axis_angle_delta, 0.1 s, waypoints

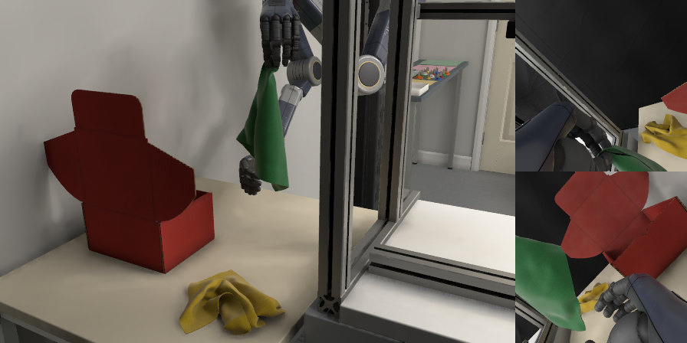R 443 -21 116, 56 83 -9, 83 -56 0, 38, tips 15 21 124, 21 73 125, 4 74 125, -13 74 122, -28 76 109. L 526 41 400, 24 13 -96, -85 -45 -27, 0, tips 15 -41 123, 21 -56 125, 4 -56 125, -13 -52 122, -27 -54 110. Base. Camera 1452 559 549, -81 -49 -34, -51 86 -3

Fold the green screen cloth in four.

right position: 1.5 0.3 0.5; rotation: 0.07 -0.05 1.00 7.7; gripper: 3.3; thumb: 0.0 0.1 0.1; index: 0.0 -0.3 0.0; middle: 0.0 -0.1 -0.1; ring: 0.0 0.0 0.0; little: 0.0 0.0 0.0
left position: 0.0 -0.1 0.0; gripper: 0.0; thumb: 0.1 -0.1 -0.1; index: 0.0 0.1 -0.1; middle: 0.0 -0.1 0.0; ring: 0.0 -0.1 0.0; little: 0.0 0.0 0.0
base: 0.0 0.0 0.0
